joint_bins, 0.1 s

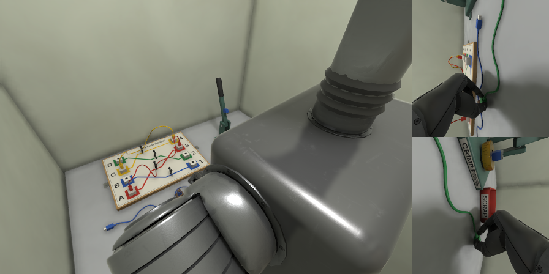R joints -4 58 -39 114 -12 -89 56, 285 -463 13, -22 -65 -73, 95 -32 0, 2, tips 15 34 124, 16 58 125, 6 44 67, -10 41 59, -21 40 54. L joints 29 7 -89 98 -25 -101 39, 329 -7 14, 33 60 -73, -87 49 0, 2, tips 15 -35 124, 16 -59 126, 7 -44 67, -10 -41 59, -21 -41 53. Torso joints 347. Base. Camera -55 244 674, 60 -50 -63, -63 -78 1

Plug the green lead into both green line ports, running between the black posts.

129 128 129 132 129 123 125 0 128 129 127 128 127 127 128 128 127 128 128 128 128 128 128 129 128 130 134 129 124 124 0 128 128 128 128 128 128 128 128 128 128 128 128 128 128 128 128 128 128 128
